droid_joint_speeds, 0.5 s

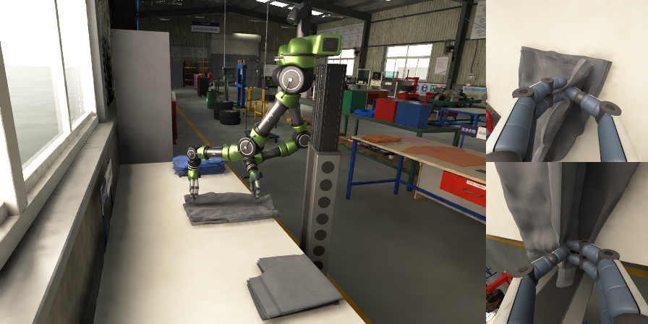R joints -10 -26 101 68 -92 73, 213 -27 58, -16 46 -87, 26 -83 -49, 0, tips 0 -6 142, 12 6 144, -12 6 144. L joints -29 27 55 1 -71 138, 559 24 70, -9 52 -85, 36 -78 -51, 0, tips 0 4 141, 12 -9 145, -12 -8 144. Torso joints 758. Base. Camera 292 1637 746, 0 -96 -28, -100 -1 3

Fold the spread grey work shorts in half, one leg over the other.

[0.17, 0.08, -0.22, 0.05, -0.14, -0.18, 1.00, 0.000, 0.000, 0.000, 0.000, 0.000, 0.000, 0.000, 0.000, 0.000, -0.06, 0.43, -0.97, -0.09, 0.42, 0.10, 1.00, 0.000, 0.000, 0.000, 0.000, 0.000, 0.000, 0.000, 0.000, 0.000, 0.000, 0.000, 0.000, 0.000]
